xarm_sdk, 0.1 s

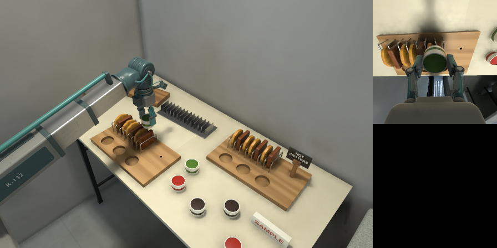R 727 46 926, 1 0 -100, 2 -100 0, 51. Base. Camera 224 -673 1636, 54 54 -65, 70 -71 0
arm.set_servo_cartesian([726.5, 46.5, 926.0, 180.0, -0.4, 1.2])
arm.set_gripper_position(455)
base.move(0.0, 0.0, 0.0)

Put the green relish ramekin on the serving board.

arm.set_servo_cartesian([657.3, 75.0, 925.9, 180.1, -0.2, 1.3])
arm.set_gripper_position(406)
base.move(-0.2, 0.0, 0.0)
